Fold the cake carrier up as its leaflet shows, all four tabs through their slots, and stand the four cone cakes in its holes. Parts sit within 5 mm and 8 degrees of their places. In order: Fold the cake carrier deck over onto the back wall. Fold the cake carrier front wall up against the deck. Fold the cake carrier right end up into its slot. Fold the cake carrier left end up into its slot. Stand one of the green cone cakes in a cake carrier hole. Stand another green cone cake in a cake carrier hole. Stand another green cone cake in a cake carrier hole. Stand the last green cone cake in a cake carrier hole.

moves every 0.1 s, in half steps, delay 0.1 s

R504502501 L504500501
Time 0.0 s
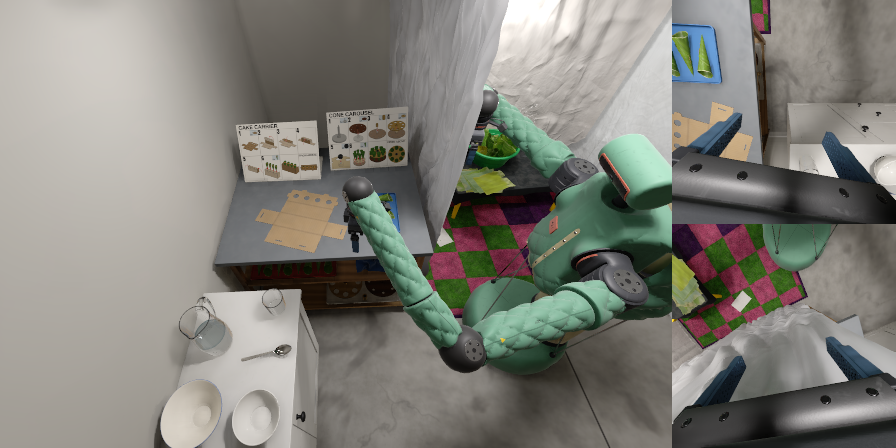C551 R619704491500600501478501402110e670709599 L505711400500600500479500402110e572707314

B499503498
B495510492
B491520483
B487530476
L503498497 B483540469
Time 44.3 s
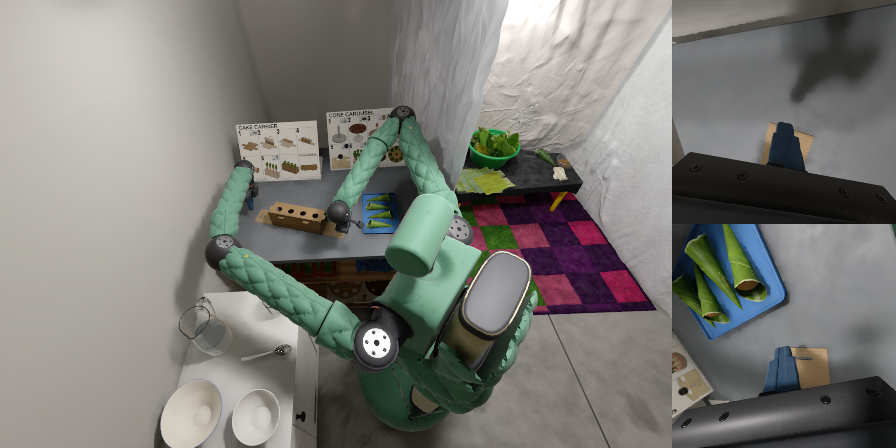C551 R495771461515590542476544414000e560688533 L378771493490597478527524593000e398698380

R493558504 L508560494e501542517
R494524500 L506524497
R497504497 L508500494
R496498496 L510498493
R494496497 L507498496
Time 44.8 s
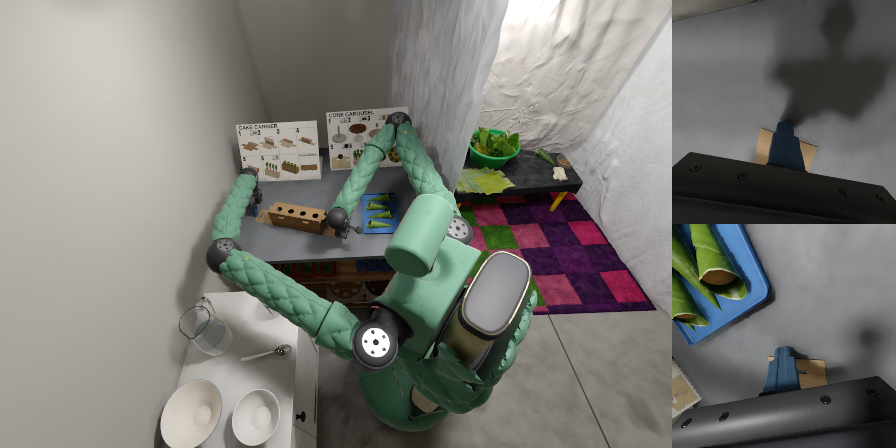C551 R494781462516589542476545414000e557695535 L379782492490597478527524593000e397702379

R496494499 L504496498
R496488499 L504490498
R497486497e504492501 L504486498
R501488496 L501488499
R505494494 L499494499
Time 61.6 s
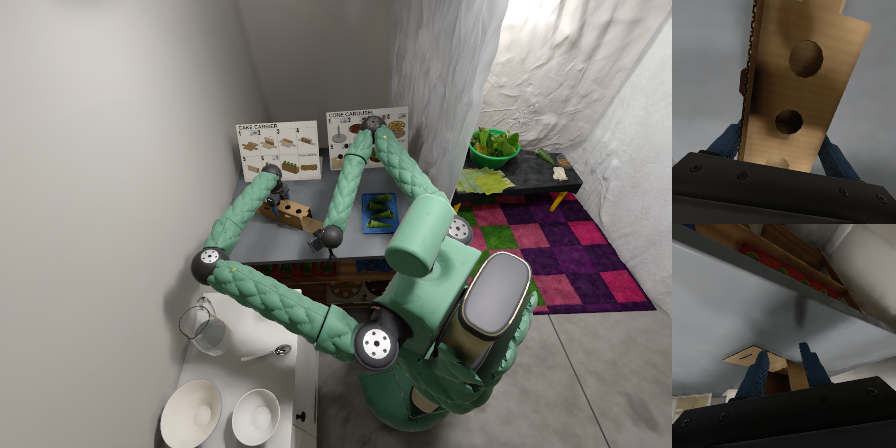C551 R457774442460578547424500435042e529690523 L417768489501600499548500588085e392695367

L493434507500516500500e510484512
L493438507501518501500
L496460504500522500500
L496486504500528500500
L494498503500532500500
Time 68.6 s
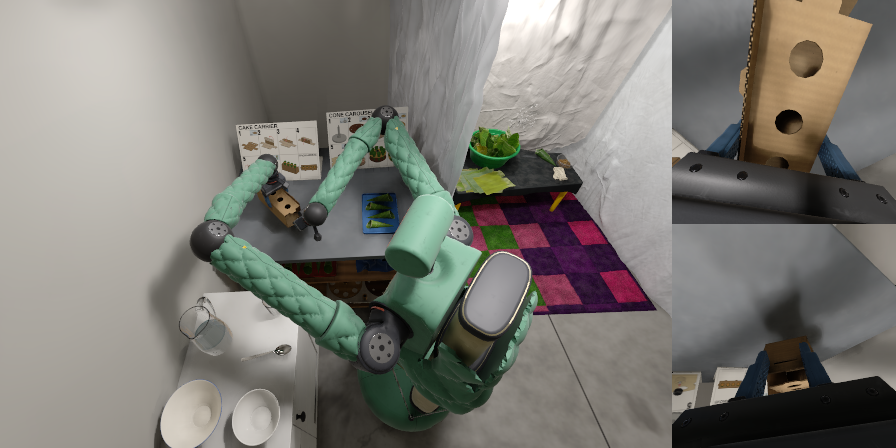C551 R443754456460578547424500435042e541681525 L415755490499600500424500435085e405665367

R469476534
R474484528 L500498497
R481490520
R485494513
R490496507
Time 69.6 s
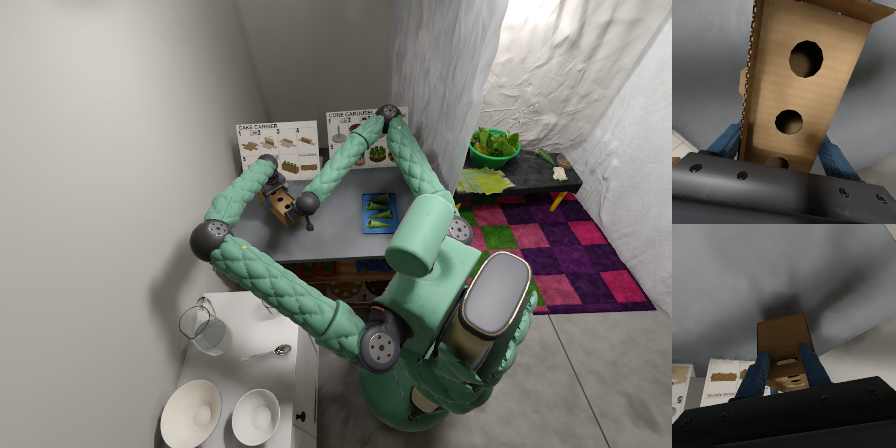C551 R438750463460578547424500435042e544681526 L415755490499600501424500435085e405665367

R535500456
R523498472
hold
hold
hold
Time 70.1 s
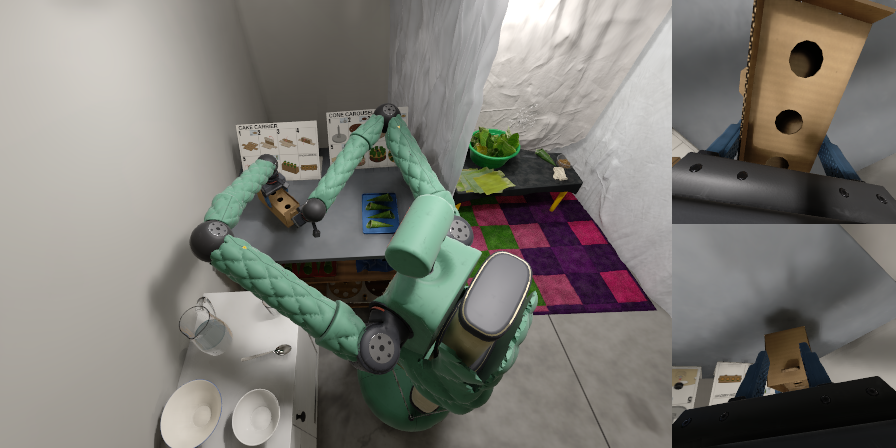C551 R443751457460578547424500435042e543679525 L415755490499600501424500435085e405665367

R506462467497500500500 L541496497500512500500
R512426437494498497500 L582494497500522500500e509504522
R517414426494498497500 L597494495500524500500e515498528
R518414429494500497500 L599498497500524500500e514504529
R515416432493500496500 L595510501500526500500e511512535
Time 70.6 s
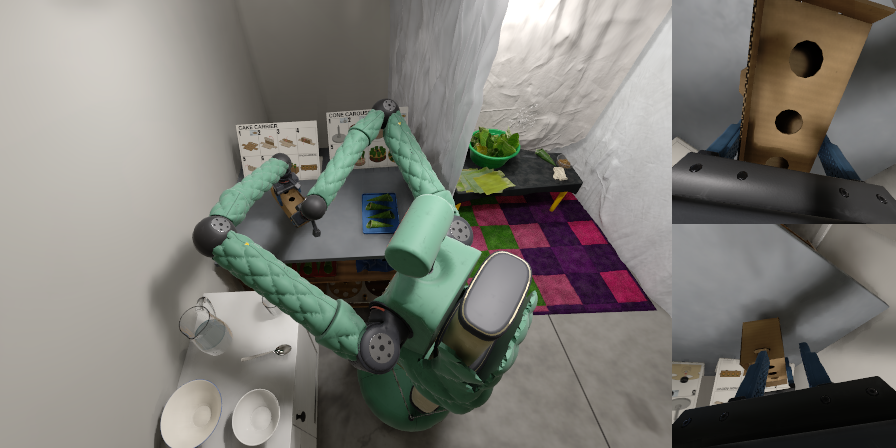C551 R446736444460580544424498434042e541671521 L432755489499600501415499447085e408662369

R513416430493498496500 L592522501500528497500e511518538
R513416430494498497500 L595528501500530497500e513520542
R515418429494498497500 L595526498500528500500e513520542
R516414427493500496500 L595524498500528500500e516520545
R518418429494500497500 L586524499501526499500e515522542
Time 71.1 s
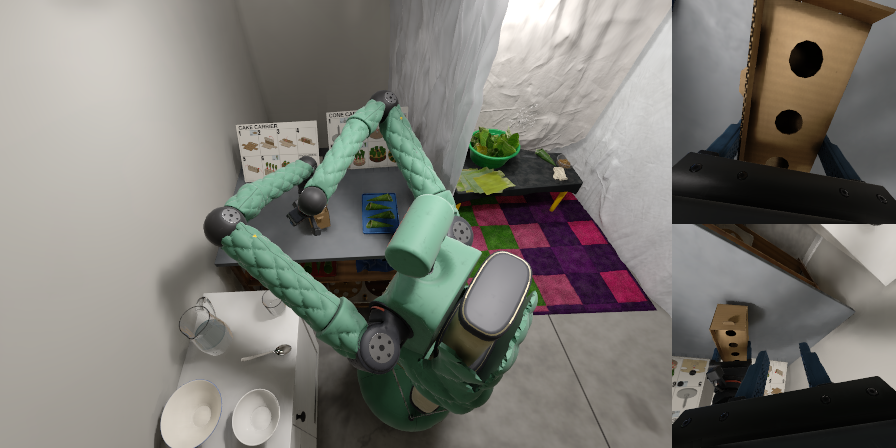C551 R450713426462584538425496434042e537657511 L458762490499600500404499472085e412663378

R516416427494498497500 L557528498501518499500
R515416426494498497500e486462462 L520526497
R515418426493500496500e487460461 L500518497
R516420424491500497500e487464461 L499508499
R516418427493498499500e487468461
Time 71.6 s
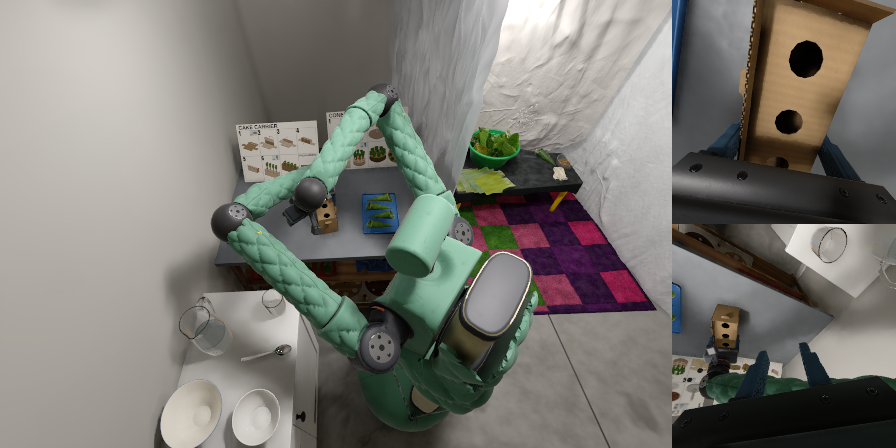C551 R454691406464588532425494434042e534644498 L467768490500600501402500482085e415666384

R518418429494498497500e487470458 L501498499
R518418429494498497500e486470457
R516416424494498497500e487470455
R516418424494500497500e486470454
R516420427493500499500e489472454
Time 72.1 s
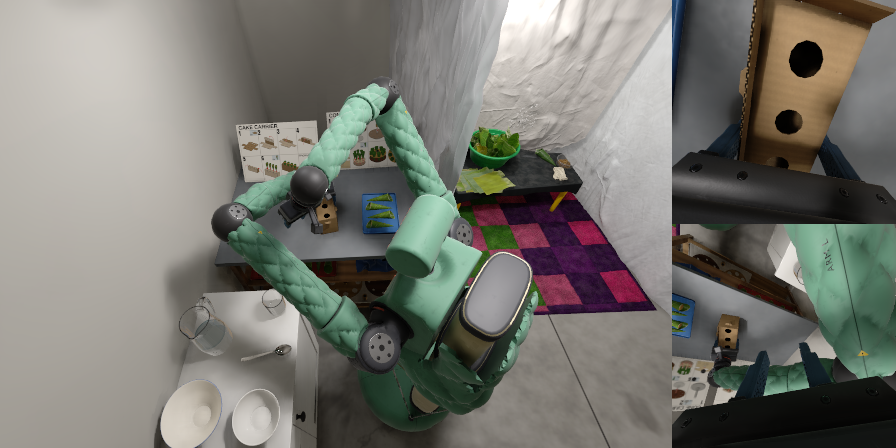C551 R458669387465590527426492433042e531632484 L467769490500600501402500482085e415666385

R516416427491498497500e490472452
R516418427493498496500e489474451
R517418426494498497500e511458442
R517418426493498499500e529448434
R519418427493500499500e518460440 L503496497
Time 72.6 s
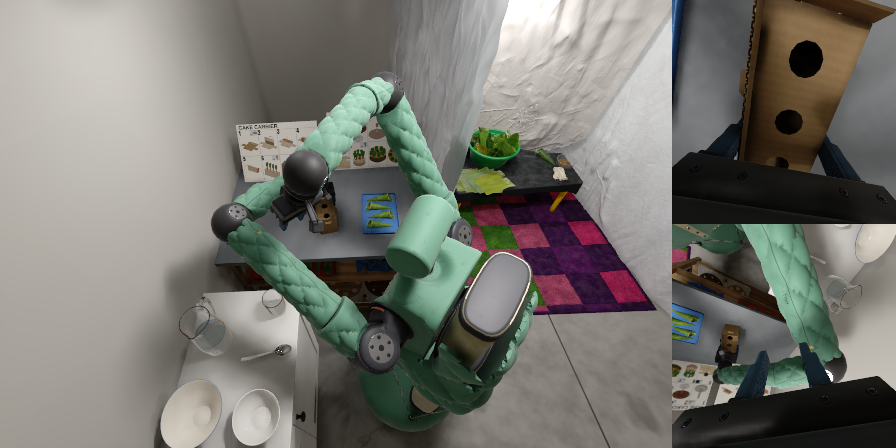C551 R462646367468592520427489433042e532620468 L467769490500600501402500482085e415666385

R519416427493500499500e497474442
R516418430494498497500e491480442
R514426436494498497500 L500500500500500500518
R511452459 L501498499
R507484484
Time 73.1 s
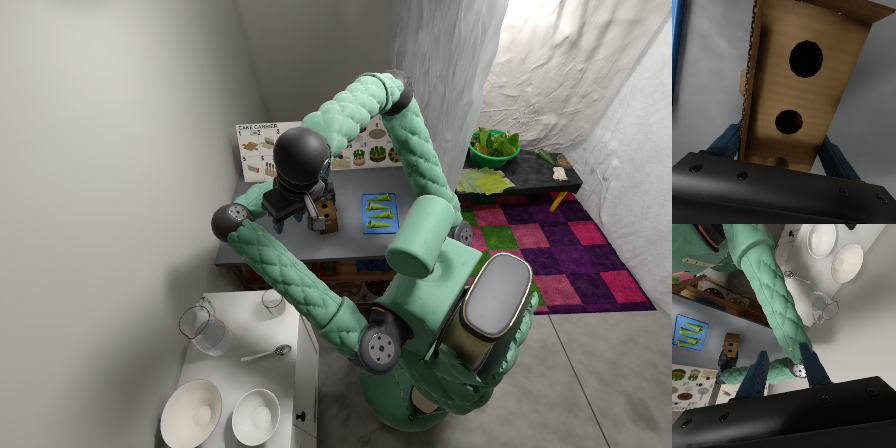C551 R466625348469594514427486433042e534611449 L467769490500600501402500482085e415666385

hold
L501492501
L503464500
L503432500e504480487
L501418499e507474484
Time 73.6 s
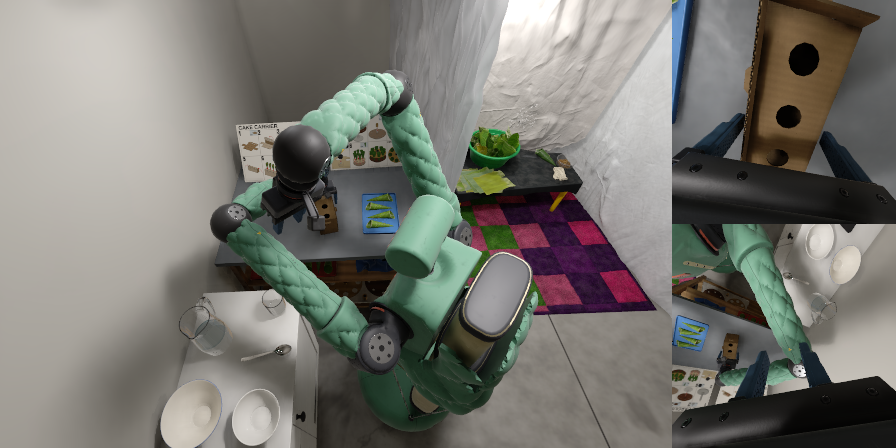C551 R466625348469594514427486433042e534610447 L467764490500600501402500482103e415665384

L503424497e504480487
L501452499
hold
L501498501
hold
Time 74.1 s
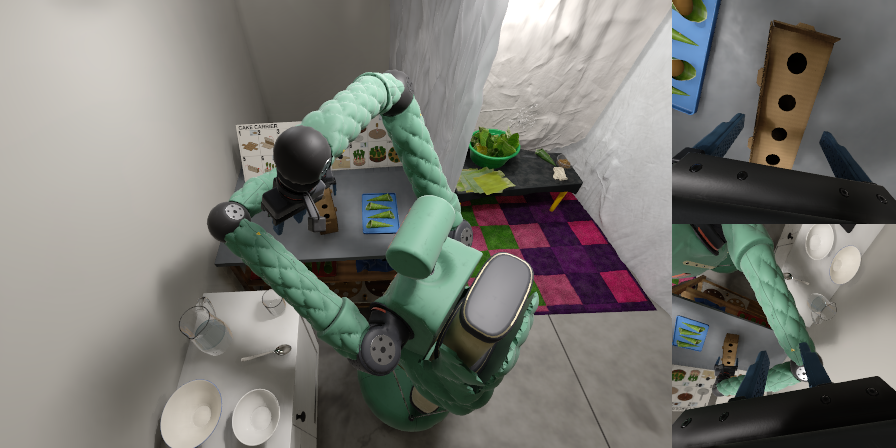C551 R466625348469594514427486433042e534610447 L467751489500600501402500482103e416659380

hold
hold
R506496497
R507496498 L503498500
hold
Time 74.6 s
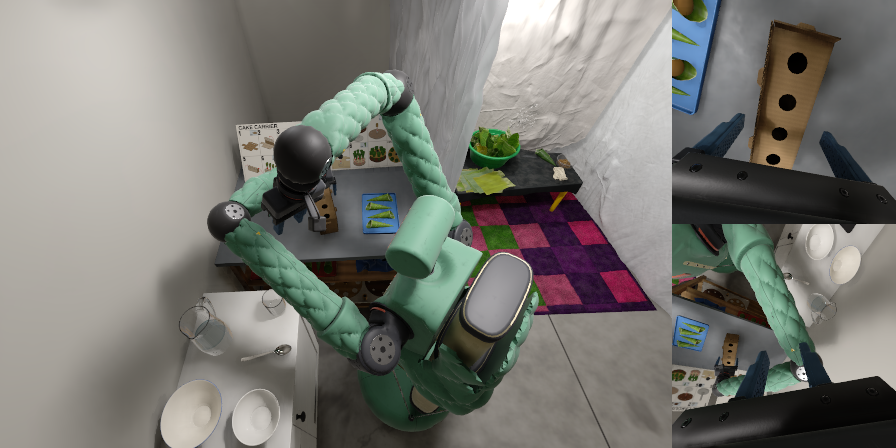C551 R466625348469594514427486433042e534610447 L467751490500600501402500482103e416659380

hold
hold
L518494478492480500460
L538492456482462499460
R504498498 L564488453479452494460e525480515
L581486461478448488464e526484516
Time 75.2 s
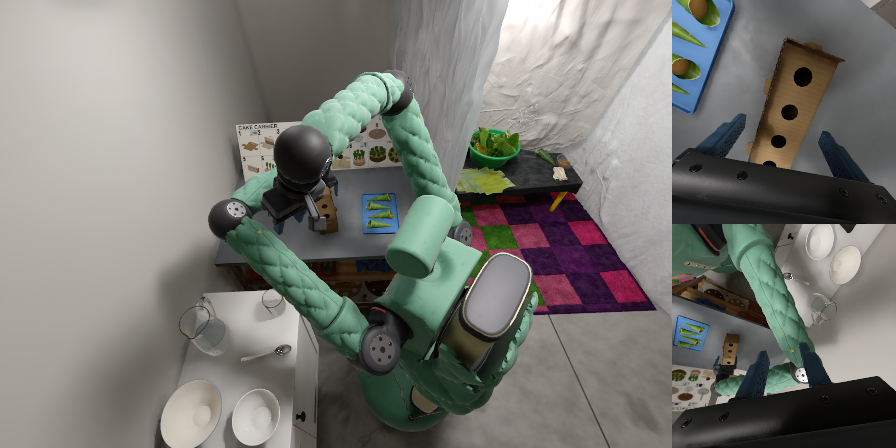C551 R466625348469594514427486433042e535610447 L471750485501600495405499468089e419656380

L588486465480446487500e522490518
L592490466481444485500e513496512
L592494469484444482500e506500508
L591498470487446479500e493514504
L591504470488448475500e462550503
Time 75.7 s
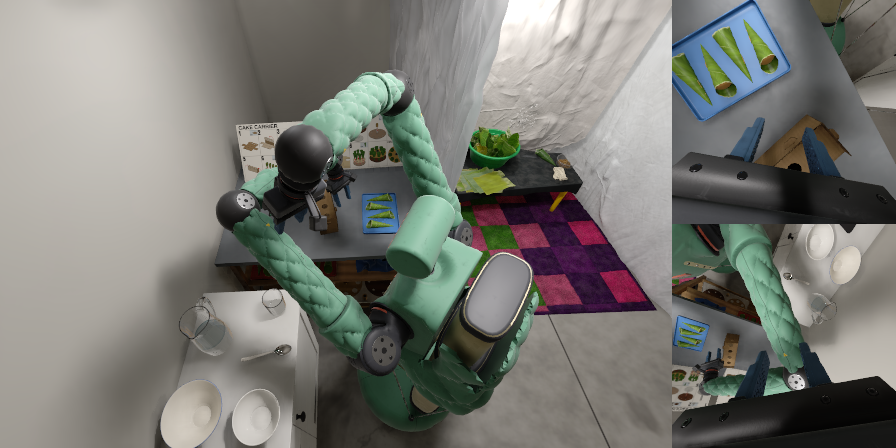C551 R467625348469594514427486433042e534610447 L494748475520596482433500425053e425651383

L590512472489448476500e439580503
L587526472492444482500e458560504
L583538473493444488500e475542506
L577554476495450487500e482538510
L557564483501462487500e488532513
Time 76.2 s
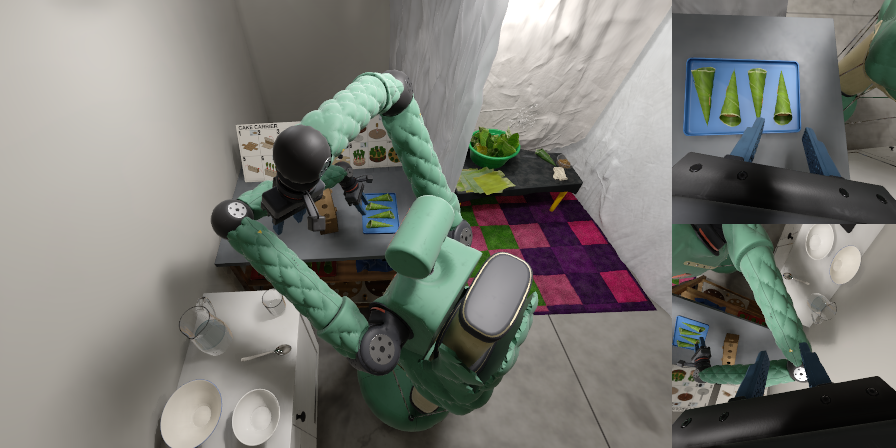C551 R466625348469594514427486433042e534610447 L518754467544589490479499402053e417661383

L531544491503480491500e492522509
hold
hold
hold
hold
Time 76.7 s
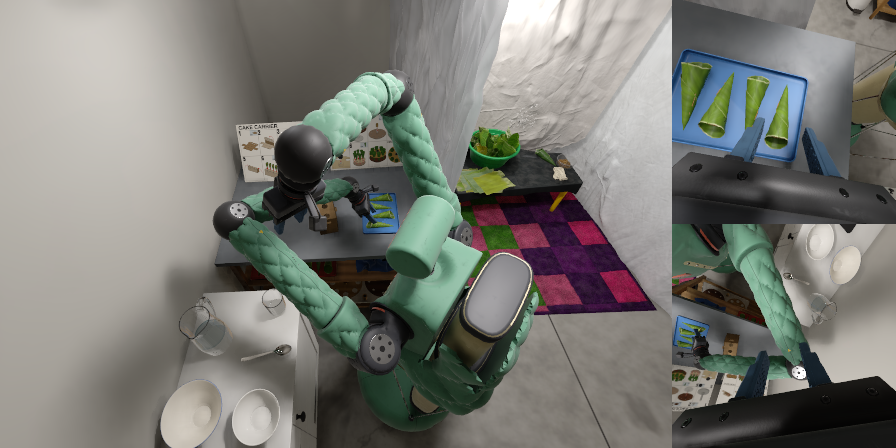C551 R467625348469594514427486433042e534610447 L525763465550587498496500400053e417664385

hold
hold
L501500501
hold
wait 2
L501538501
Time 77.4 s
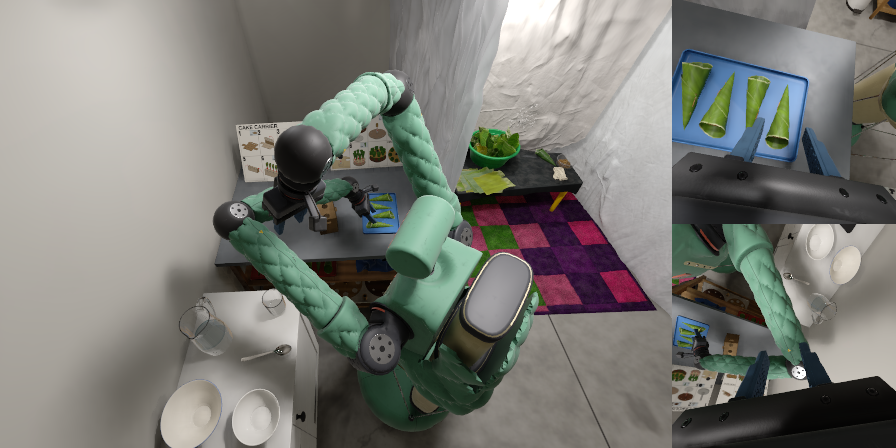C551 R467625348469594514427486433042e534610447 L525763465550587498496500400053e417664385

L501576501
L501570501
L501540501500498500488e498524517
L501520499e500512508
L503508497
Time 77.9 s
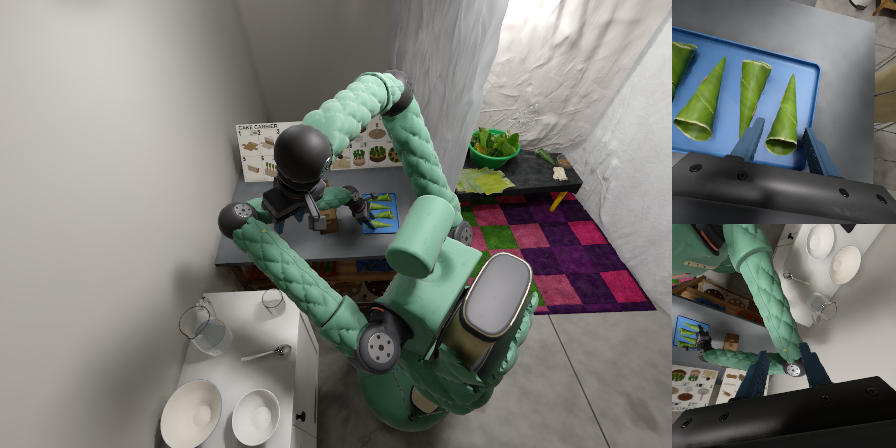C551 R466625348469594514427486433042e534610447 L525777466550586498497500400053e417671391

hold
hold
hold
hold
hold
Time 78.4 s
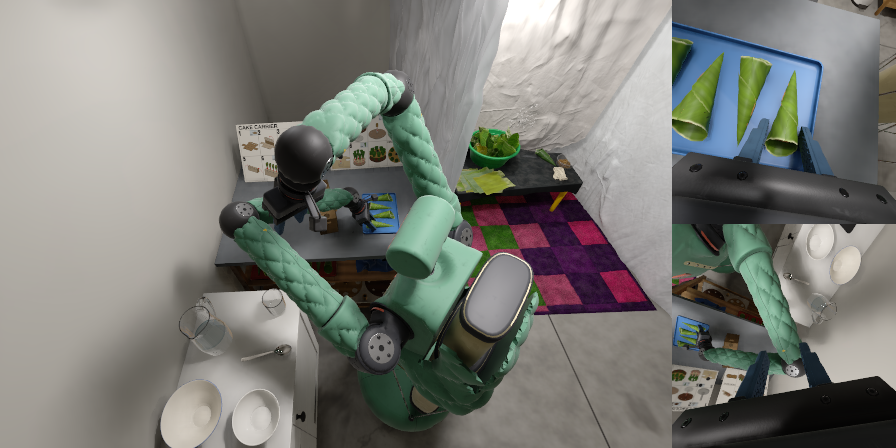C551 R467625348469594514427486433042e534610447 L525778465550586498497500400041e417671391

hold
L501498499500500500497
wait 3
L500474500
L500434500499502501497
L490410507496502502500e489480473
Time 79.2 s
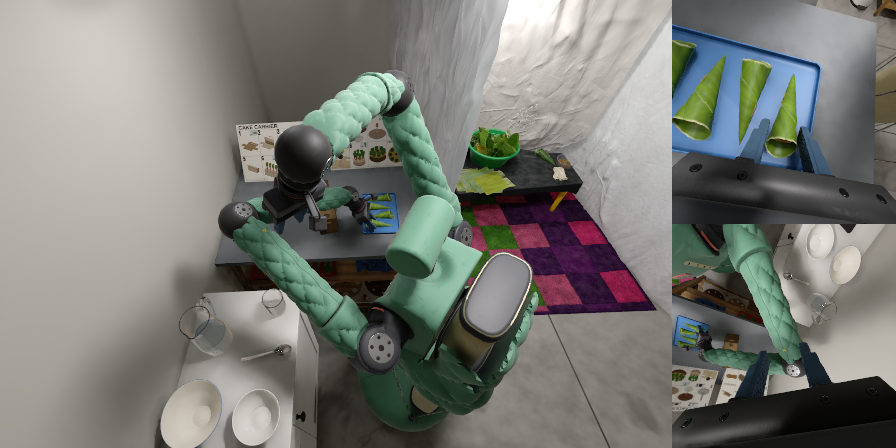C551 R467625348469594514427486433042e534610447 L525775466550586498497499400038e417670390

L471412519492502500500e488492478
L453424533489504503497e490502488
L441434543489506509500e501496499
L432442549492508523500e529468510
L428448550494510541497e563434521
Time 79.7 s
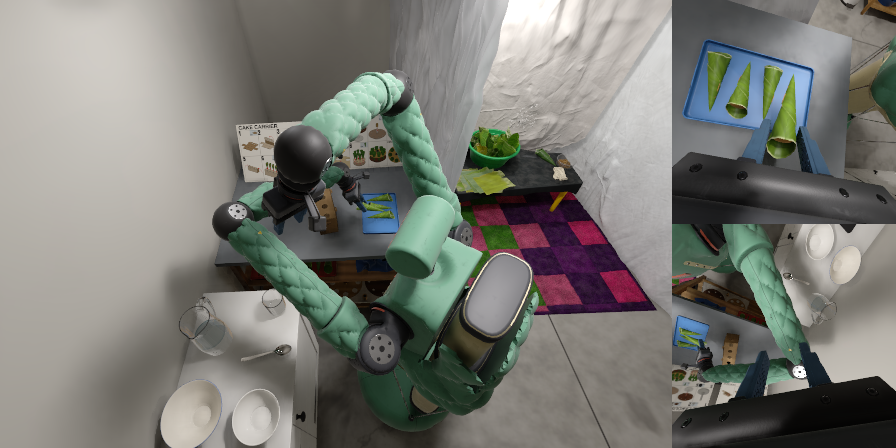C551 R466625348469594514427486433042e534610447 L513753474545589489493491401036e416664385

L424448552498508555500e587418524
L421450555500508558500e596420527
L418452558503506558500e597430528
L416452561505504559497e600438528
L417450562508504559500e600448528
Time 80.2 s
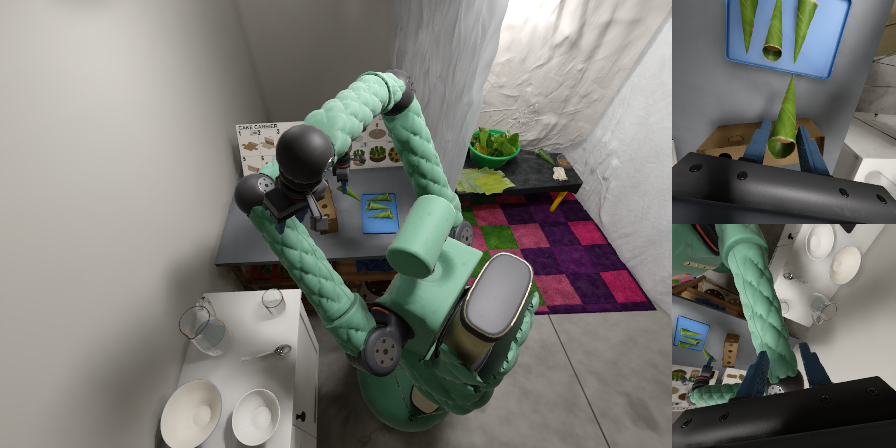C551 R467625348469594514427486433042e534610447 L491740489497599488492487401035e438644389

L421448563512504558500e597456528
L423452565515504558500e589470531
L424460566516506559500e554502539
L428486559514506555500e511536546
L435522546514504546500e485554549
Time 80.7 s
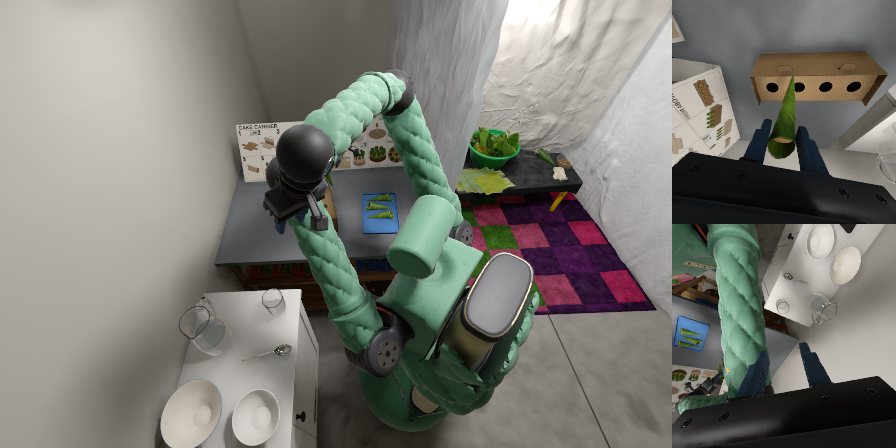C551 R467625348469594514427486433042e534610447 L471729508448585499493495400034e461634396

L453534530510504534500e481550540
L481518512506502517500e491528522
L500502500503502506500
hold
hold
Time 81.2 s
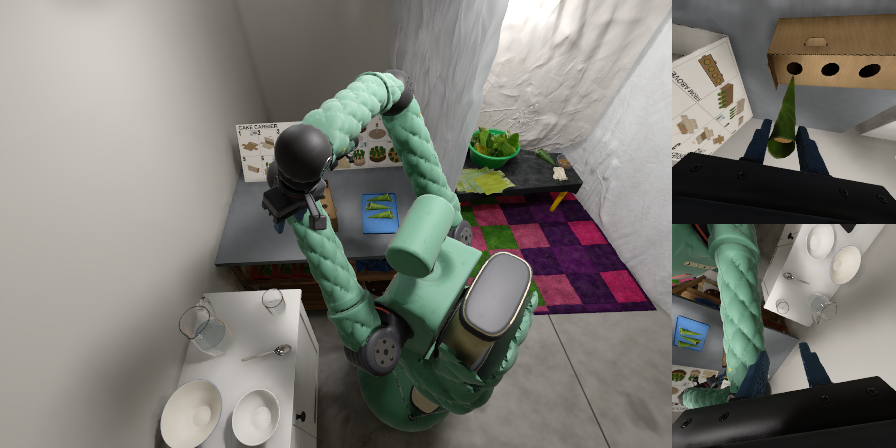C551 R467625348469594514427486433042e534610447 L463734513432573505492500400034e459641402

hold
hold
L496500496
L496500496
hold
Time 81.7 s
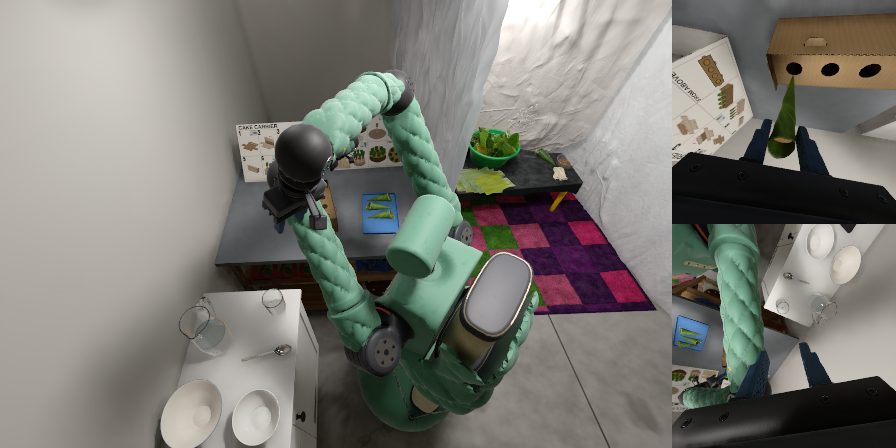C551 R467625348469594514427486433042e534610447 L462734513432573506491500400034e459641403

hold
hold
L501540496502498504500e468548525
L501584496502498507500e446584540
L499596499e448592541
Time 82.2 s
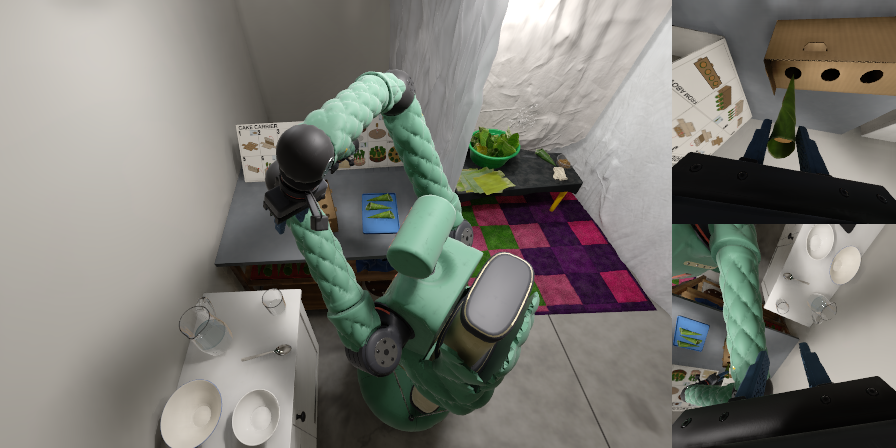C551 R467625348469594514427486433042e534610447 L463741513431572505492500400034e457644404

L499574499e468566531
L501550496
L505526494
L504514496
L500506497
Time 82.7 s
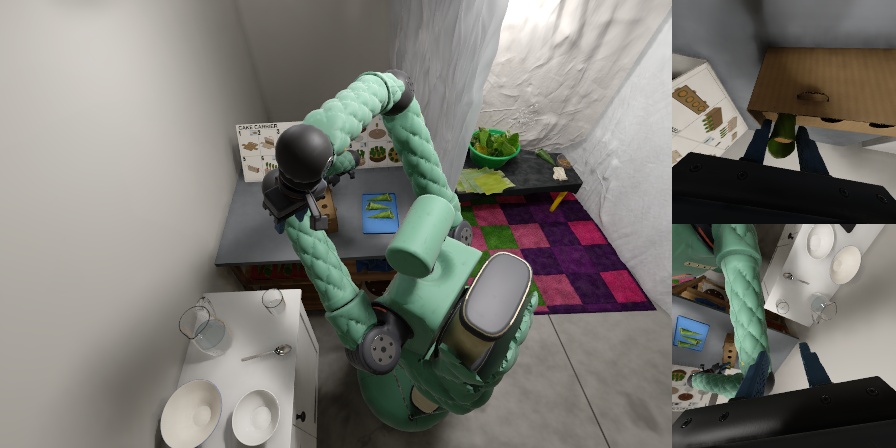C551 R467625348469594514427486433042e535610447 L462757513430571505492500400034e450658411

hold
hold
hold
hold
L500500497500500500514
hold
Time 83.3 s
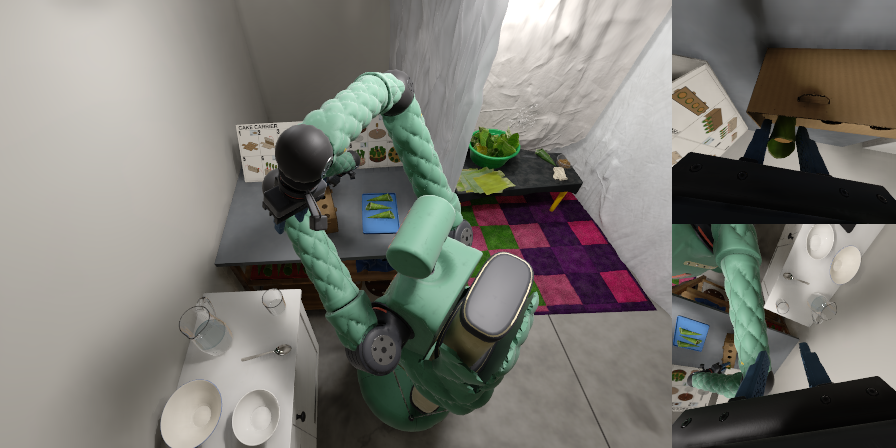C551 R467625348469594514427486433042e534610447 L462757513430571506492500400034e450659411

hold
hold
L500488497
L500452497
L505418494500500497505e498472479
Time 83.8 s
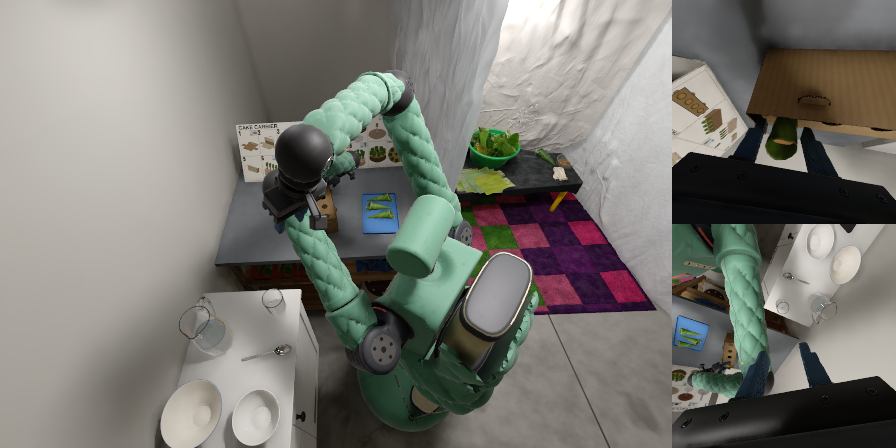C551 R467625348469594514427486433042e534610447 L462757513430571505492500400048e450659411

L535424483499500480500e482476472
L566452474499500463500e461500472
L588488467497500451500e443528479
L601516466497500445500e437548488
L607524468498498443500e438560496
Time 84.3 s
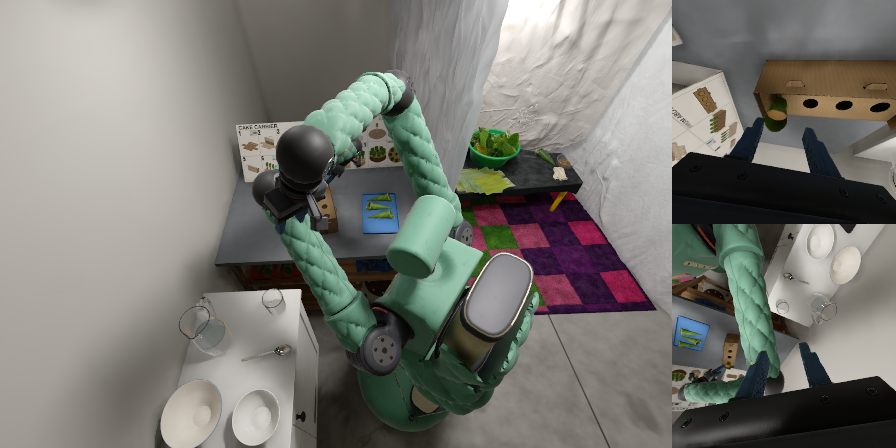C551 R467625348469594514427486433042e534610447 L475743508449586504492500400053e443655403

L611528470500496442500e436574501
L611532470498496441500e436586503
L607538468497498442500e438598505
L606542465497498439500e436610503
L601544466498496441500
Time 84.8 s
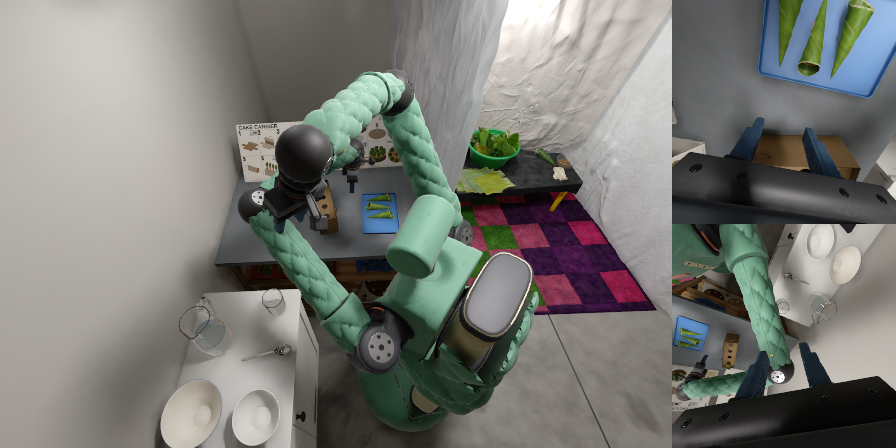C551 R467625348469594514427486433042e534610447 L504752500499600501495501400053e428672403

L592550469497496445500
L577550473497498453500
L549534483498500470500
L517510494500500489500
hold
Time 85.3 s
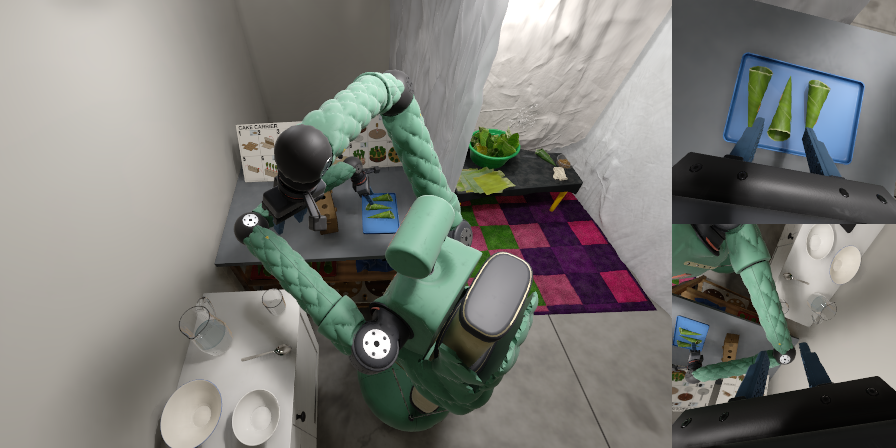C551 R466625348469594514427486433042e534610447 L525764493541591499497500400053e416699404

hold
hold
hold
L501498499
hold
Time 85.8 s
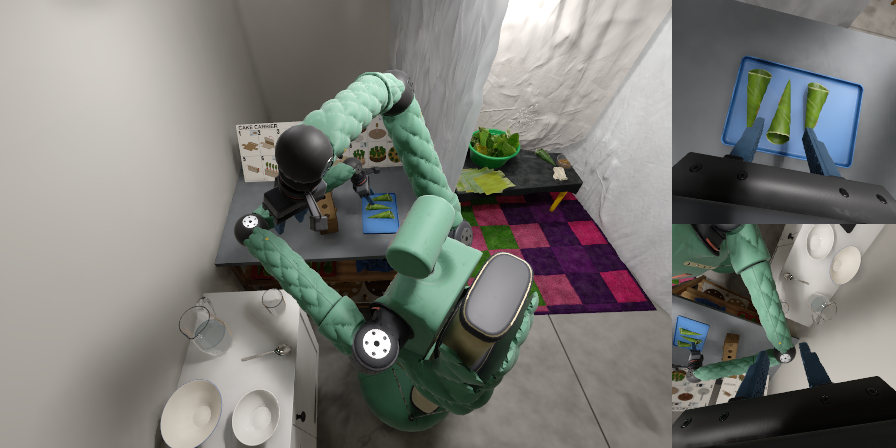C551 R467625348469594514427486433042e534610447 L525764493542591499497500400053e416700404

L503496497
hold
hold
L501498499
L503520500
L504558501e499538510
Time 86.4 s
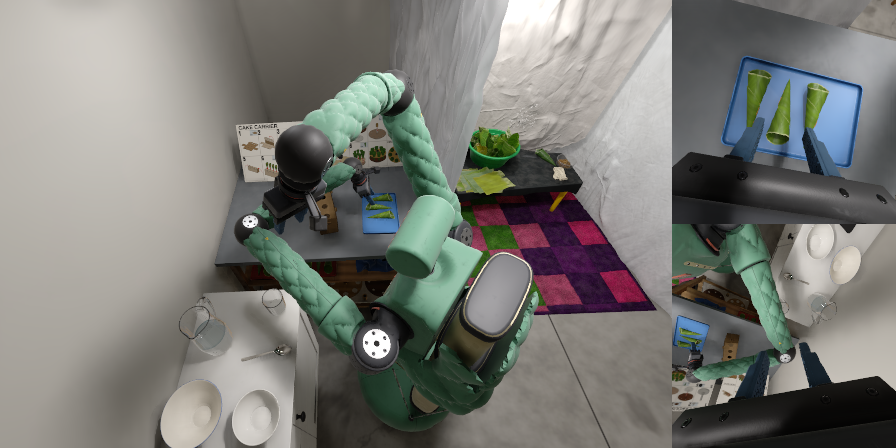C551 R467625348469594514427486433042e534610447 L525764492542591499497500400053e416700404

L503570503500502500500e499542510
L500552500
L501530499500500500488
L503514497
L503504497
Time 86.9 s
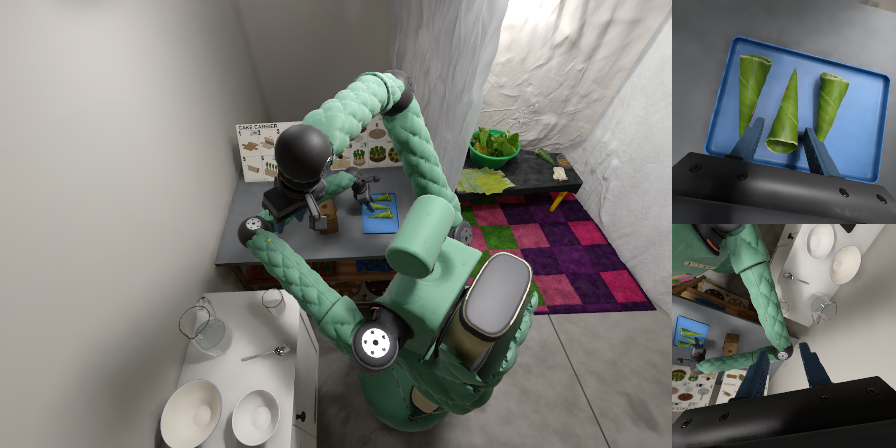C551 R467625348469594514427486433042e535610447 L526778493543590498496500400050e416707406

hold
hold
hold
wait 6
L503496497500500500497
hold
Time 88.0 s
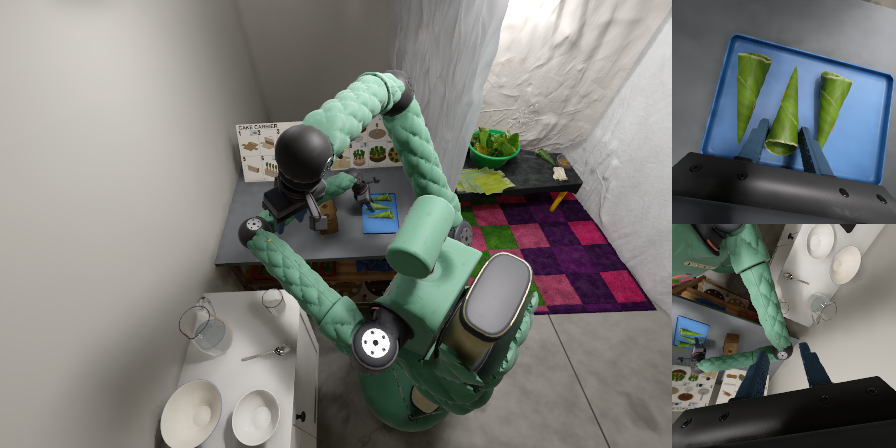C551 R467625348469594514427486433042e535610447 L526779493542591498496500400041e416707406

hold
hold
L496472499500500503497
L491430497500500506500
L473404499499500516497e508428488
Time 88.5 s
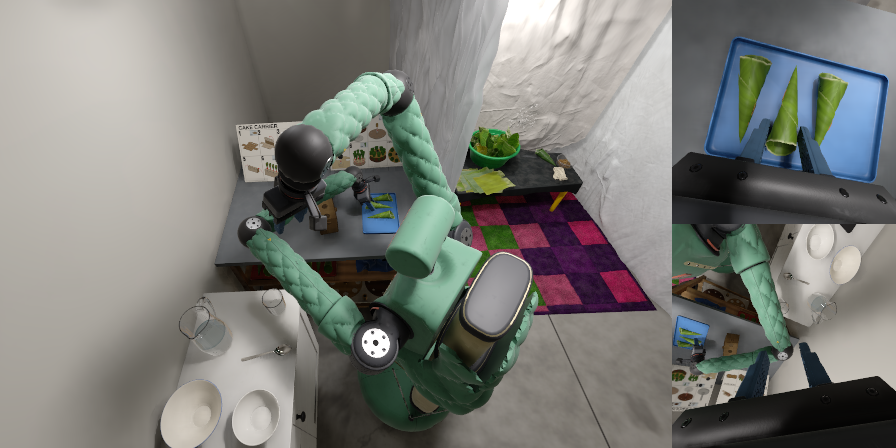C551 R467625348469594514427486433042e535610447 L525775493541591498496500400038e416706406

L443406499498502531500e519398485
L426412500501506542500
L424424500507514548497
L425430501510524551500
L432436502512530552500
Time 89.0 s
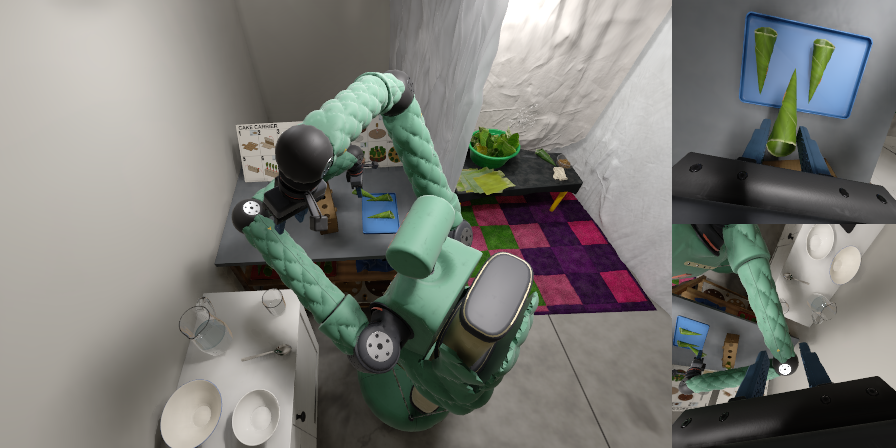C551 R467625348469594514427486433042e535610447 L509752493508600500489501401036e422679401

L439440503513532553497e542410482
L442442503514530555500e545412479
L438434502511534549500e530428471
L431424501507542539500e504448457
L414432504508538538500e490460449
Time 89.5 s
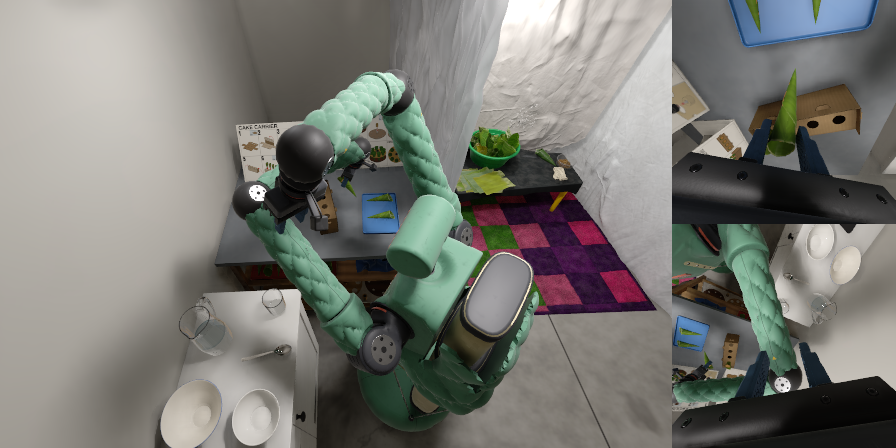C551 R467625348469594514427486433042e534610447 L492735495466593516458501409035e432655394

L396468509518524539500e487470452
L399504512525512540500
L410528511530506539500
L444532507524502528500
L477518504512500514500
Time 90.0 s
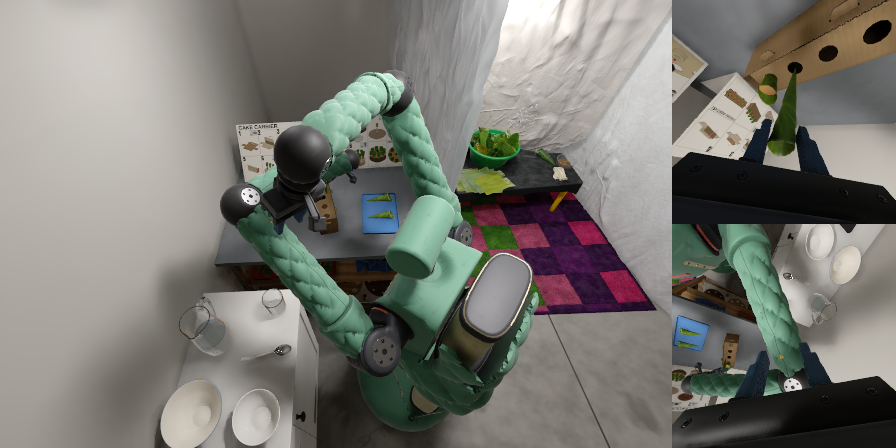C551 R466625348469594514427486433042e534610447 L466732498441570540443499418035e430646383

hold
hold
L503498497
hold
L501500499501500501500
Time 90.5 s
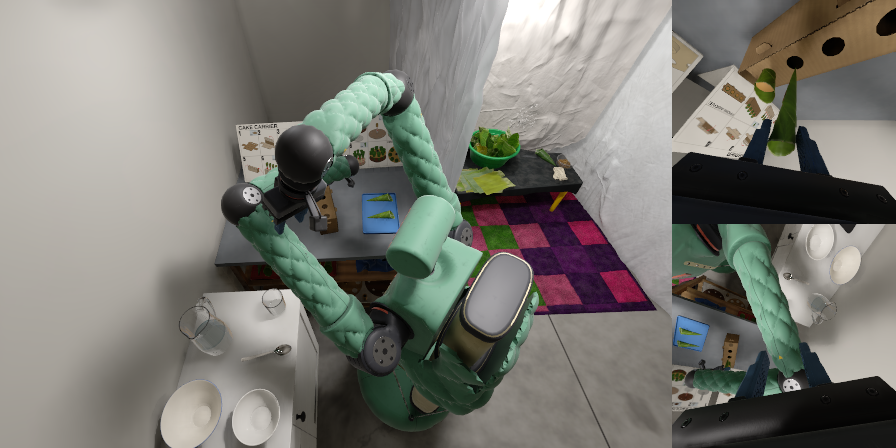C551 R467625348469594514427486433042e534610447 L465734499439567542444500417034e430646383

L500508500509500514500
L500520500513500524500e529496530
L503546500509500517500e521512536
L503566500e503534538
L500576500e491546538
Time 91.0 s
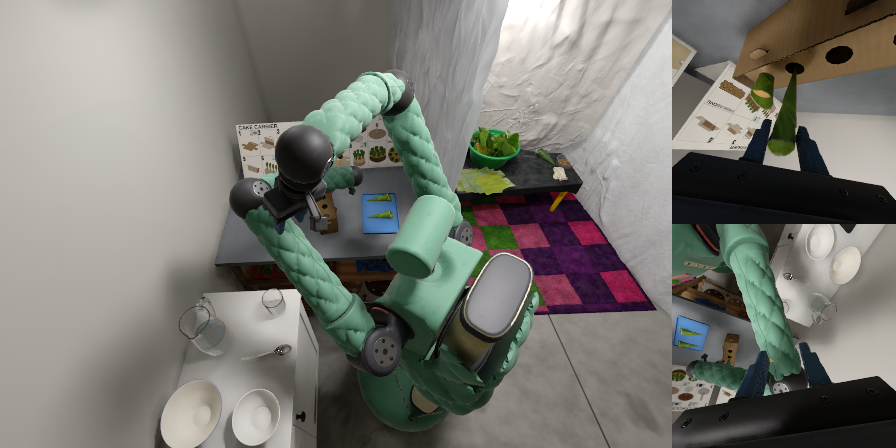C551 R467625348469594514427486433042e534610447 L465742499432556546444499417034e435646388

L501572499e491544536
L501554496
L503530497
L503512497
L501504499
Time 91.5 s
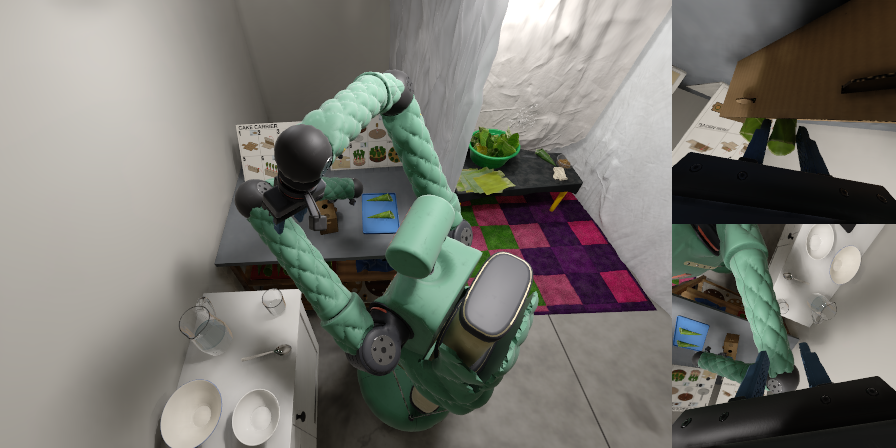C551 R467625348469594514427486433042e534610447 L465757499432557546444499417035e434654396

hold
hold
hold
L501502499499500501513
hold
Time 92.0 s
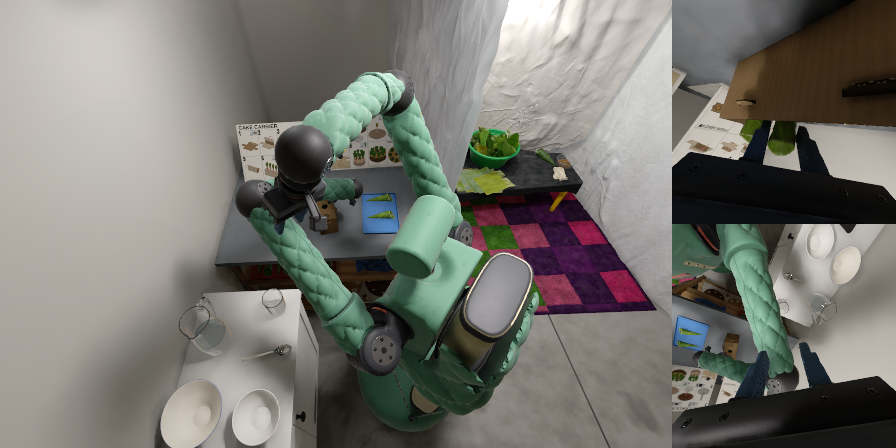C551 R467625348469594514427486433042e534610447 L465757499432556546444499417035e434655396

L501500499500500500500
hold
Le483518501
Le462544500
Le446566499
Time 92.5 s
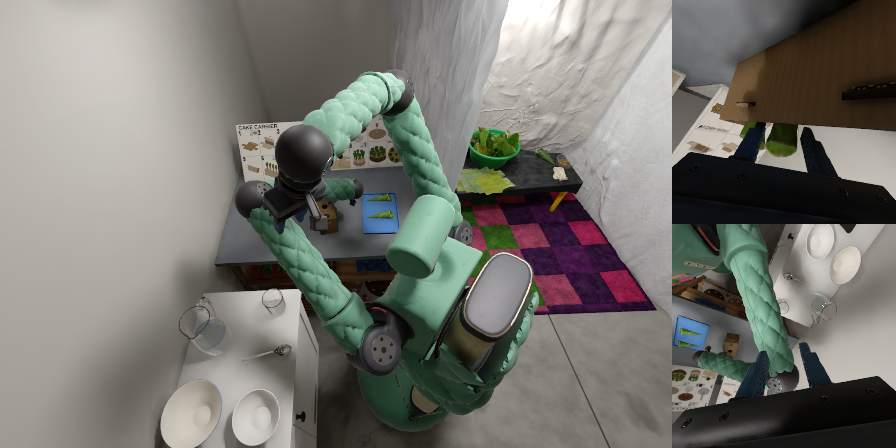C551 R467625348469594514427486433042e534610447 L465757499431556546444499417048e433656396

Le445570498
Le449572499
Le452572499
Le455576499
Le459574497
